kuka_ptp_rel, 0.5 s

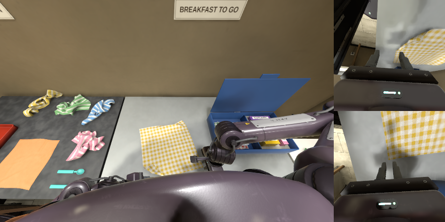R joints 79 66 -120 143 -67 -34 70, 207 -216 58, 0 0 -100, 100 3 0, 18. L joints -36 52 -22 144 -51 -37 -161, 149 54 71, 1 -57 -82, 100 3 0, 56. Torso joints 768. Base. Head -8 54. Camera 124 -11 669, 58 -8 -81, -14 -99 0

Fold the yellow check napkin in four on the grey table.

R: PTP_REL {A1 0.84, A2 -0.95, A3 1.37, A4 -1.32, A5 -0.84, A6 2.34, A7 0.24}
R: GRIP(37.8)
L: PTP_REL {A1 5.82, A2 -0.56, A3 0.53, A4 -1.72, A5 -4.77, A6 2.37, A7 4.95}
L: GRIP(37.5)
